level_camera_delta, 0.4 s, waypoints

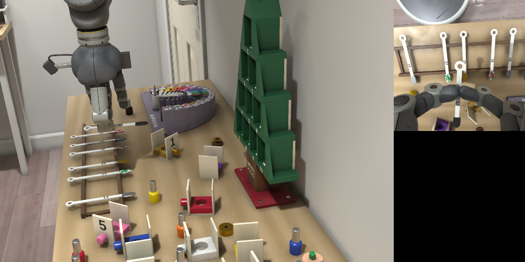R -211 402 944, 0 100 2, -9 -2 100, 1, tips 0 -14 158, 30 110 168, 0 10 160, -30 111 168. Camera 513, -2 41 91, 100 6 0

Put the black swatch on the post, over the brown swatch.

R540499620499514501499t500503498i500496502m500496498r500496503
